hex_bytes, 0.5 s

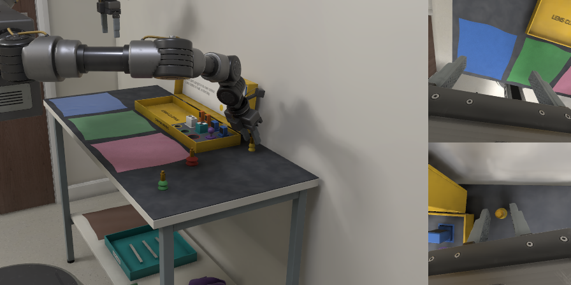R 133 593 1563, 36 87 35, 70 0 -72, 35. L -394 343 2039, 0 100 0, 53 0 -85, 110. Base. Camera 1436, 1 36 93, 100 -2 0

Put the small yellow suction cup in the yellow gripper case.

803801803800800800C57800800800800800800000800800800
